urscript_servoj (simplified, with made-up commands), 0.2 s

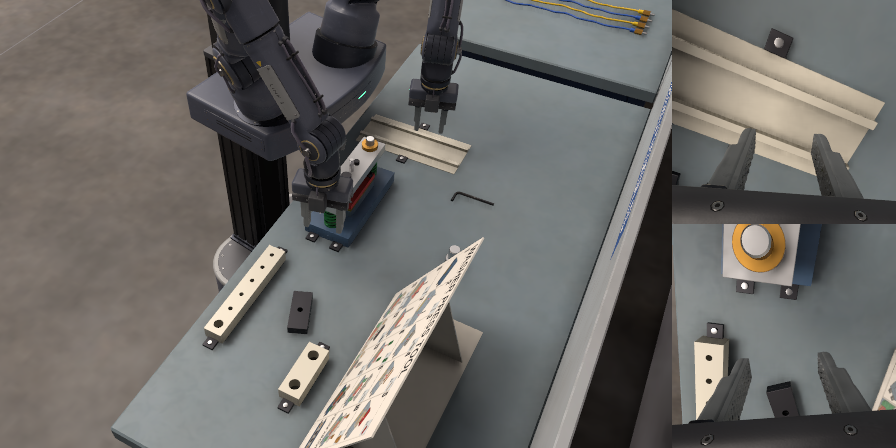R joints 18 24 -4 118 -31 35 71, 370 -333 132, 0 1 -100, 93 38 0, 57. L joints -13 44 -1 127 -54 23 3, 340 121 72, -1 0 -100, 89 46 -1, 48. Torso joints 585. Base. Camera 975 -1068 1165, -42 53 -74, 79 61 0
right: servoj([0.3113, 0.4187, -0.0634, 2.0558, -0.5332, 0.6111, 1.2468])
right: rq_move(122)
left: servoj([-0.2274, 0.7690, -0.0146, 2.2092, -0.9486, 0.4088, 0.0490])
left: rq_move(143)
set_torso([0.585])
set_base([0.000, 0.000, 0.0000])

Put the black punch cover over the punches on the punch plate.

right: servoj([0.4416, 0.5027, -0.0403, 1.9476, -0.5384, 0.5933, 1.0898])
left: servoj([-0.2277, 0.7691, -0.0143, 2.2093, -0.9482, 0.4097, 0.0490])
